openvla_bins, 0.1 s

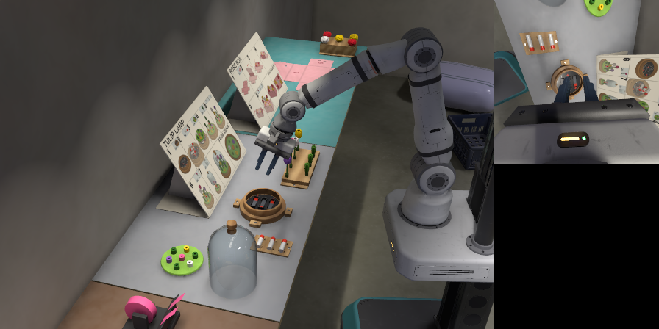R 51 11 1744, -34 78 52, -90 -43 6, 24. Camera 1209, -1 -83 -56

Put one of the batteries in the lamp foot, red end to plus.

128 134 132 128 128 128 56
